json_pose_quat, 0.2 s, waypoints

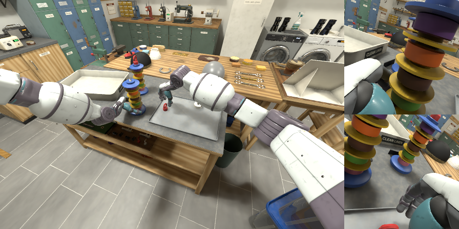R 870 8 73, 1 -1 -100, 85 52 0, 55, tips 21 20 153, 34 95 155, 9 96 155. L 859 208 38, 39 -67 -64, -90 -41 -12, 86, tips 26 -5 154, 30 -111 155, 8 -113 154. Base. Head -2 45. Camera 203 -4 600, 71 -3 -70, -4 -100 0
{"right": {"position": [0.870, 0.008, 0.073], "rotation": [0.006, 0.488, 0.873, -0.001], "gripper": 0.055, "thumb": [0.021, 0.020, 0.153], "index": [0.034, 0.095, 0.155], "middle": [0.009, 0.096, 0.155]}, "left": {"position": [0.859, 0.208, 0.038], "rotation": [0.185, 0.746, -0.511, 0.385], "gripper": 0.086, "thumb": [0.026, -0.005, 0.154], "index": [0.030, -0.111, 0.155], "middle": [0.008, -0.113, 0.154]}, "base": [0.000, 0.000, 0.000], "head": [-0.038, 0.779]}

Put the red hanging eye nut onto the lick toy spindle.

{"right": {"position": [0.869, 0.018, 0.051], "rotation": [0.004, 0.490, 0.872, -0.003], "gripper": 0.047, "thumb": [0.021, 0.024, 0.153], "index": [0.034, 0.089, 0.155], "middle": [0.009, 0.091, 0.155]}, "left": {"position": [0.858, 0.206, 0.018], "rotation": [0.188, 0.752, -0.507, 0.377], "gripper": 0.068, "thumb": [0.022, -0.014, 0.154], "index": [0.030, -0.105, 0.155], "middle": [0.005, -0.109, 0.154]}}
